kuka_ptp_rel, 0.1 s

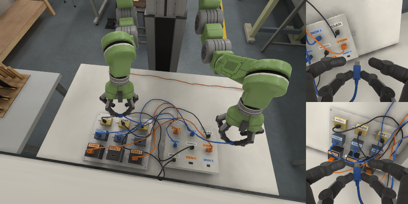R joints -14 30 54 46 102 154 15, 652 -107 1066, 28 -14 -95, -27 94 -21, 36, tips 18 -26 131, 18 26 131, -18 13 146, -18 -13 146. L joints 9 48 25 55 115 148 1, 701 311 1065, 26 11 -96, 29 94 19, 36, tips 18 26 130, 18 -26 131, -18 -13 146, -18 13 147. Torso joints 681. Base. Camera 865 65 1580, -46 -9 -89, -14 99 -3

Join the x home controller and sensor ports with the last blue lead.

R: PTP_REL {A1 -1.05, A2 0.57, A3 -3.66, A4 1.93, A5 6.62, A6 -7.47, A7 10.66}
L: PTP_REL {A1 -0.13, A2 1.55, A3 -4.44, A4 1.43, A5 6.65, A6 -6.73, A7 8.42}
L: GRIP(36.0)
SET_torso({t1 2.7})
